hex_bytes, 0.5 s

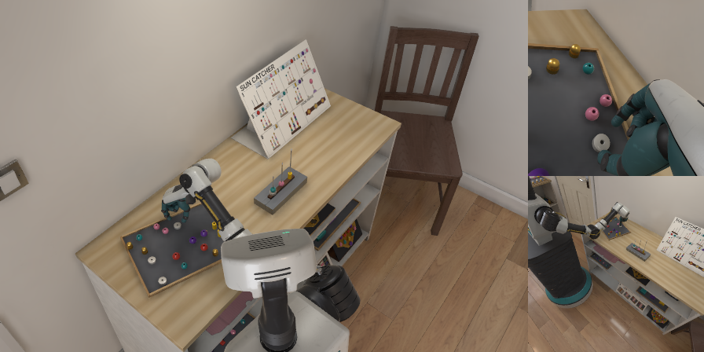R -281 1213 984, -3 99 -13, -98 0 18, 19, tips 15 23 124, 15 71 126, 7 43 74, -10 41 66, -21 39 60. Base. Camera 2063, 0 72 70, 100 0 0

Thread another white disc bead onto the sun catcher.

7CF815950800800800E3C7FF8428008017A7801800800800800800800800800800800800800
